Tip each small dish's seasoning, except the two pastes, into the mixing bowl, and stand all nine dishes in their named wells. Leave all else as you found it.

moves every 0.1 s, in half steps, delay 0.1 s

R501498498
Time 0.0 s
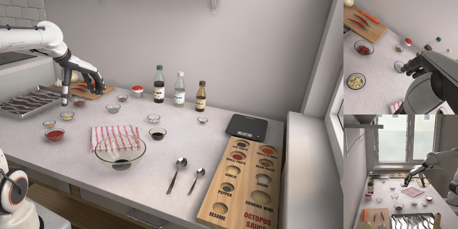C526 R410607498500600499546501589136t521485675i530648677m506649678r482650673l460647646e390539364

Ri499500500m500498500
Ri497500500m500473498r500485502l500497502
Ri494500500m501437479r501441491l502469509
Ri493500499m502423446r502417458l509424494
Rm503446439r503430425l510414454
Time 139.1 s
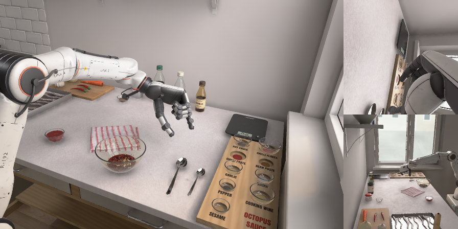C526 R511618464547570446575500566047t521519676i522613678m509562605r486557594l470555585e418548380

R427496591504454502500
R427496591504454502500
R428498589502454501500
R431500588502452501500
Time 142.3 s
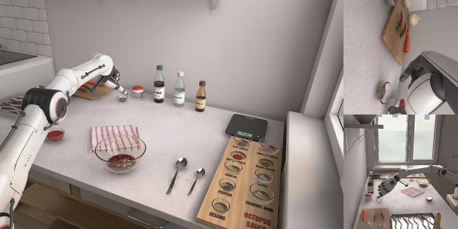C526 R436628573552570548432500573047t521519676i522613678m509562605r486557594l470555585e413583418

R504510497
R507522499
R508530502
R507530504
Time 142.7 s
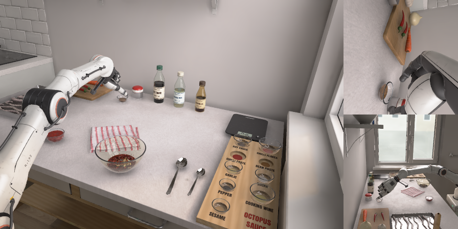C526 R437631574552570548432500574047t521519676i522613678m509562605r486557594l470555585e413583418

R507528504
R506522501t501503500i500497500
R504512500500500500500t501504500
R503506499t500502500
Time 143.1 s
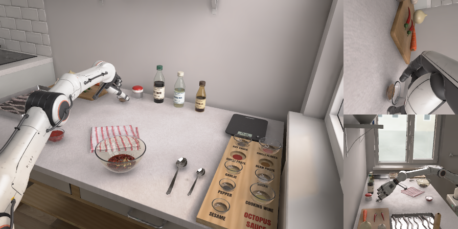C526 R438637575552571548432500574045t521521676i522612678m509562605r486557594l470555585e414586419

Rt500504500i500496500
Rt499500500i500500499
Rt500502500i500497500
Rt500505500i500495500
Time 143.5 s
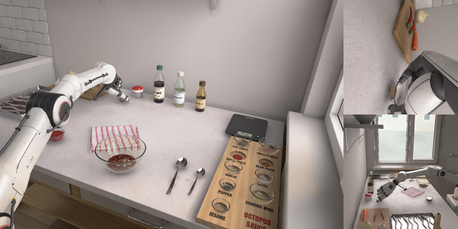C526 R438638575552571548432500574041t521523676i522609678m509562605r486557594l470555585e414586420

Ri499496500
Rt500505500i500495500
Rt500502500i500497500
Rt501506499i501492499m500500498r499500497l500500498
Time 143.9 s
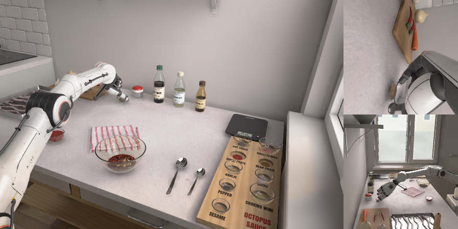C526 R438638575552571548432500574036t521527677i521606678m509562605r486557594l470555585e414586420

Rt501511498i501488498m500500495r500500496l501500496
Rt501512498i501487498r500500496
Rt500513498i501487498m500500495r500500496l501501496
R501492498m500500496r500500496l501501496
